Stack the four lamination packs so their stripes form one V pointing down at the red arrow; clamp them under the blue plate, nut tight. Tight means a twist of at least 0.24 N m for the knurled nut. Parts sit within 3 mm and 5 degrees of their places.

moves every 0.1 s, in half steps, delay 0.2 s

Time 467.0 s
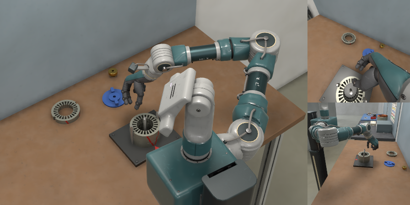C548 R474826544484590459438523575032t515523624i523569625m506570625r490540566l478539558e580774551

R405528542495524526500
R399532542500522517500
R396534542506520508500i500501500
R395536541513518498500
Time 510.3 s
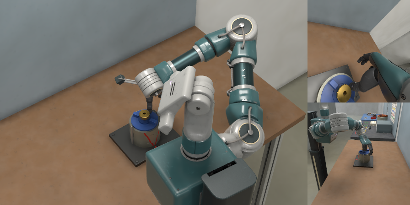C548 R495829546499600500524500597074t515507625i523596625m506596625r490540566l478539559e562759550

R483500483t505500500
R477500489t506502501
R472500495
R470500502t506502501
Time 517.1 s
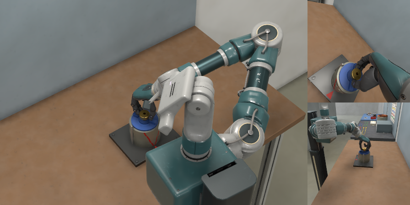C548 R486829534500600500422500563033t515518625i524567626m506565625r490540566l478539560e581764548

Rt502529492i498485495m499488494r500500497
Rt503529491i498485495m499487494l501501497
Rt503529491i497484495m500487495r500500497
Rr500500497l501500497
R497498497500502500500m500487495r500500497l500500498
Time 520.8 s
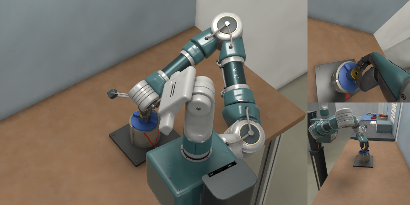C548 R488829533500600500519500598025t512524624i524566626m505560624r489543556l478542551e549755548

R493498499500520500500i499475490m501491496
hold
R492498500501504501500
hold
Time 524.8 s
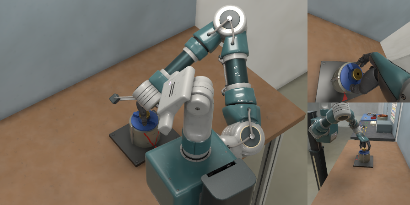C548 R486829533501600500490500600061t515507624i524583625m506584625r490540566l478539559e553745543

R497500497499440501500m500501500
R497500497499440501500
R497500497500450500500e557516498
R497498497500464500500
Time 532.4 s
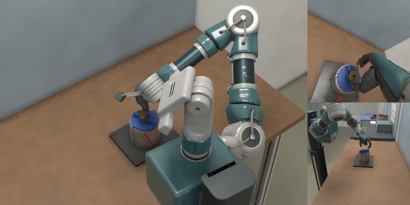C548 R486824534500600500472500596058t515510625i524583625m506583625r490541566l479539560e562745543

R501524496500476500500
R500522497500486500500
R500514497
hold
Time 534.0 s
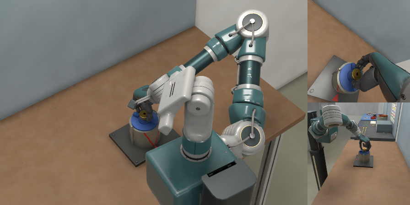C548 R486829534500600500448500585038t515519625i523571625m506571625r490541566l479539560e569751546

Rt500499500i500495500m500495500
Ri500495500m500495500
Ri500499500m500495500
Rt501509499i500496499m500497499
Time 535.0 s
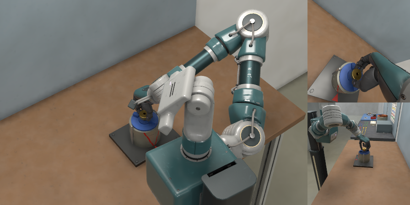C548 R486829534500600500448500585028t515521624i525564625m505563625r490540563l479539558e569751546

R500498497500518500500r500500497l500500498
R500500497501528501500t504532489i497483494m500485493l500500498
R501500499501532501500t506536487i497482493m500483492r499501497l500500498e466486495
R501498499500532500500t508538485i497481492m500482491l500501498
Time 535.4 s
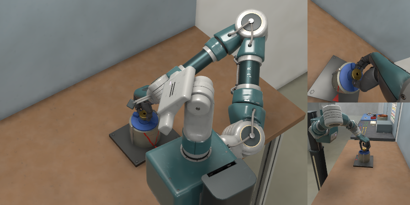C548 R486829534500600499453501588028t513521624i524564625m506564625r491540560l479539555e567750546

R501498499500532497500t510538486i497481493
R501498499501534499500m498481491r500501499l500501499
R503498497500534500500t513538486l500501499
R500498497500526500500
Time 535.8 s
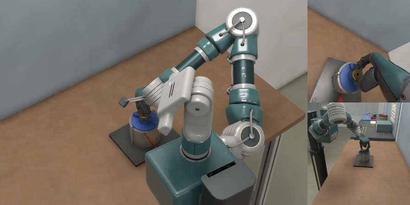C548 R486829534500600500473500596027t509522624i524563625m508564625r490541557l479540552e560748545

Rt515537485i496480492r500501499l500501499
hold
Rt516538486r500501499
hold
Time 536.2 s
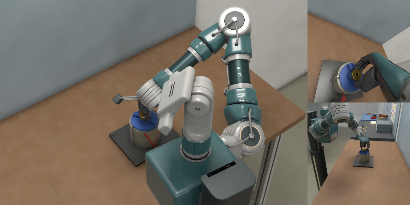C548 R487829534500600500489500599026t508522623i525563625m505563625r490542557l478541551e555747545

Rt509520496i498490497m500491497
Rt500501500i500500501m500500501
R500496497500504500500t500499500i500501500m500501500
R500496497t500499500i500502500m500502500
R500486497t501499499i500502499m500502499
R498472496t501498499i500502499m500503499
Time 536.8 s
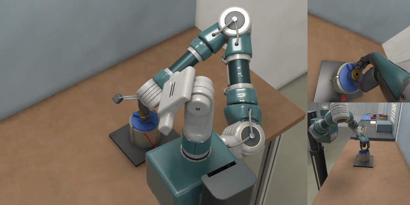C548 R487829534500600500490500600030t508520624i525565626m505564625r490543556l478542551e555747545

R503452497500498503500t502496500i499507500m500507500r500498502l500499501
R508436500499492507500t504492501i499512501m500512501r500499504l501498505
R517434502498486514500t505497501i499508500m501508501r500497505l500499504
R523446502496480521500t504495501i499509500m501510500r500499506l501498504
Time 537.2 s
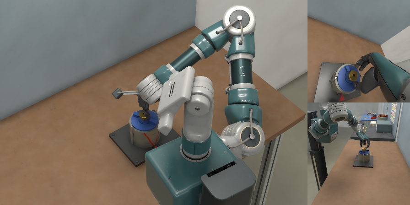C548 R487822534498600500490500599039t509517623i525571625m505570625r490541557l478541551e558745543

R527462504495476526500t503499501i499504500m501504500l500499504
R527472506494476527500t502494500i500508500m500508500r500501503l501499504e624546485
R526476505491476527500t501498500i500503500m500503500r500500502l500500502
R526476505491476527500t500493500i500507500m500508500r500500502l500500501
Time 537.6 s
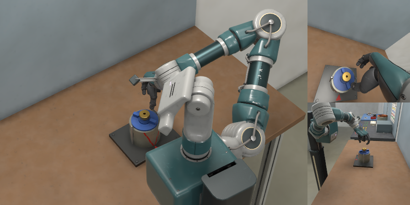C548 R492811535483598495475500597054t514512625i524581626m506580625r490540563l478539557e579747542

R526476505489476526500t500496500i500503500m500504500l500500501
R527476506489476526500t500492500i500508500m500508500
R526478505488476524500t500496500i500504500m500504500
R526478505488476524500t500492500i500508500m500508500
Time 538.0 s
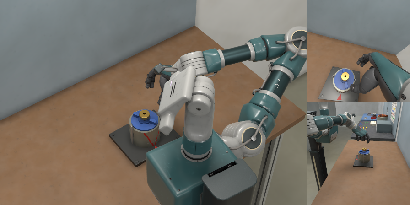C548 R496806536467593484459501591067t515506625i524587626m506588625r490540565l478539559e602759537

R524478506486476523500t500495500i500504500m500504500
R524478509484476523500t500491500i500508500m500508500
R521480506485480522500t500495500i500505500m500505500
R517484505488484516500t501494499i500506499m500507500
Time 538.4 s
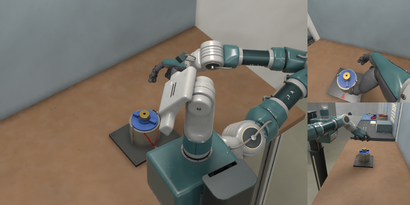C548 R502802537456584469444500583084t515497625i524596626m506595625r490540566l479539560e617773528

R510488501493488510500i500504499
R503494500
hold
hold
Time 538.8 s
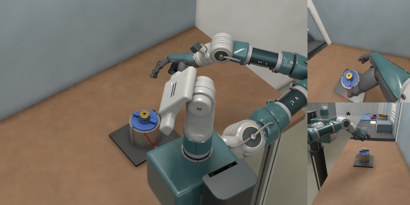C548 R505798538451577458435500576096t515490624i524603625m506603626r490540566l479539560e623779523

hold
hold
hold
hold
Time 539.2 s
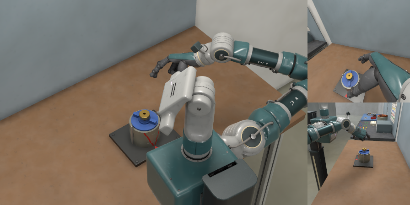C548 R505798538451577458435500576096t515490624i524604625m506603626r490540566l479539560e623779523

hold
hold
hold
hold
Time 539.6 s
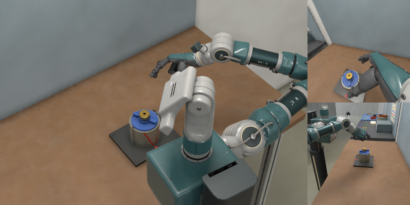C548 R505798538451577458435500576096t515490624i524604625m506603626r490540566l479539560e623779523

done
